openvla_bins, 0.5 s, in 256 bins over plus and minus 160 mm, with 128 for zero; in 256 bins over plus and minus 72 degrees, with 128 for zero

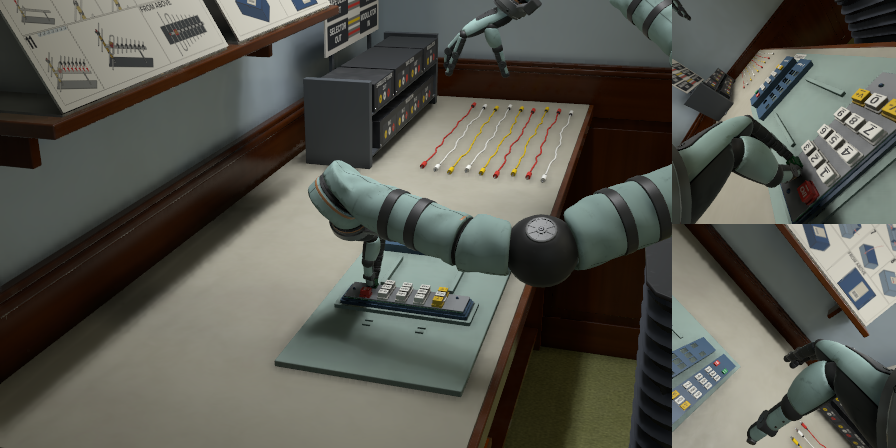R 251 -272 1586, 2 93 37, -95 -9 28, 81, tips 13 -10 103, 18 89 104, 3 90 105. L 57 83 1386, 3 92 40, -33 38 -86, 2, tips 13 -28 105, 13 -49 106, 6 -37 57. Base. Camera 1429, -2 -93 -37

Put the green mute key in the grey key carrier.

128 128 128 128 128 128 255 128 128 128 128 128 128 128 128 128 128 121 125 128 128 128 26 127 138 130 126 118 130 128 128 129 128 128 128
